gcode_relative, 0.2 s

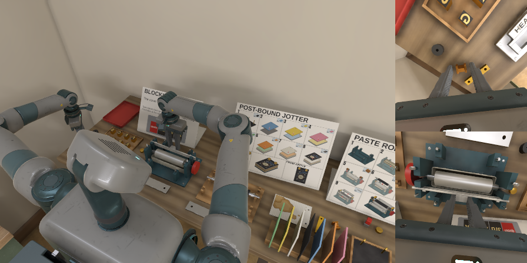R 586 203 87, 1 -1 -100, 0 100 -1, 29. L 477 686 22, 0 0 -100, -69 -72 0, 45. Base. Camera -123 -306 992, 64 35 -68, 46 -89 -2

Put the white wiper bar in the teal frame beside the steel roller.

T1 G91 G1 X0.8 Y0.3 Z-5.0 A0.0 B0.0 C0.0 S19.0
